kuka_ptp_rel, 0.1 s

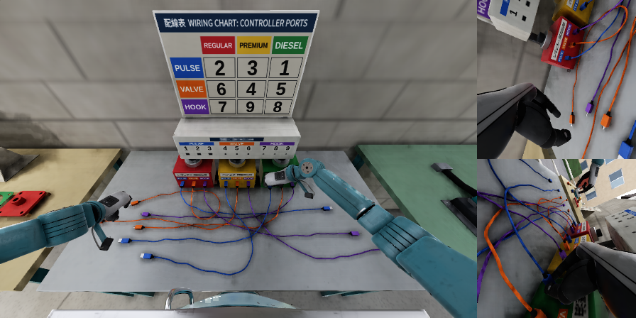R joints 39 27 -45 71 76 -52 -83, 535 -141 64, 37 4 -93, 0 100 4, 2, tips 16 34 124, 16 57 125, 6 45 63. L joints 5 82 -39 126 10 -52 47, 375 412 135, 11 41 -91, -96 28 1, 16, tips 15 -25 125, 15 -69 125, 6 -43 74. Torso joints 406. Base. Head 0 46. Camera 119 0 663, 70 0 -72, 0 -100 0

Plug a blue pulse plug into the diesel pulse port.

R: PTP_REL {A1 0.14, A2 -0.08, A3 -0.05, A4 -0.26, A5 0.04, A6 -0.12, A7 -0.13}
R: GRIP(0.0)
L: GRIP(15.9)
